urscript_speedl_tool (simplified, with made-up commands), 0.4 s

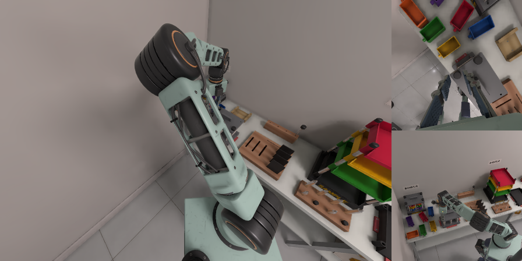R 90 498 547, 1 100 1, 91 -1 41, 38. Base. Camera 647, 0 78 63, 100 0 0

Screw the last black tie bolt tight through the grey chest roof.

speedl(in_tool([-0.088, 0.106, -0.092, 0.00, 0.01, -0.56]), a=5)
rq_move(184)
set_base([0.000, 0.000, 0.000])
